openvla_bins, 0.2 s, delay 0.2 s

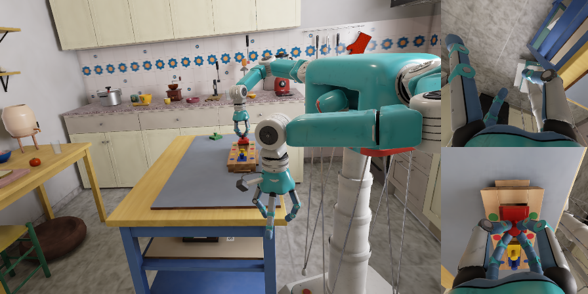R 113 -63 1376, 13 95 29, 61 15 -78, 14, tips 0 -15 121, 14 0 121, 0 13 121, -14 0 121. L 136 165 659, 9 94 33, -93 -4 37, 38, tips 0 25 123, 92 0 112, 0 -26 123, -96 0 109. Base. Camera 518, -9 -94 -34

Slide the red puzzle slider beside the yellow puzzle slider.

128 129 129 128 128 128 0 128 128 128 128 128 128 128 128 128 128 128 128 128 128 128 128 128 128 76 128 128 128 128 128 128 128 128 128 128 128 128 128 128 128
